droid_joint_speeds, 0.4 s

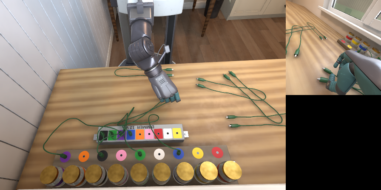R joints -8 78 31 36 -55 -39, 592 186 31, -16 21 -97, 80 60 0, 7, tips 17 29 104, 18 66 105, 6 36 87, -8 31 78, -19 32 71. Torso joints 609. Base. Camera 964 145 582, -55 -11 -83, -13 99 -5

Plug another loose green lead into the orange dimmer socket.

[-0.20, -0.09, -0.023, -0.14, 0.24, 0.16, 0.93, 0.000, 0.000, 0.000, 0.000, 0.000, 0.000, 0.000, 0.000, 0.000, 0.000, 0.000, 0.000, 0.000, 0.000, 0.000, 0.000, 0.000, 0.000, 0.000]
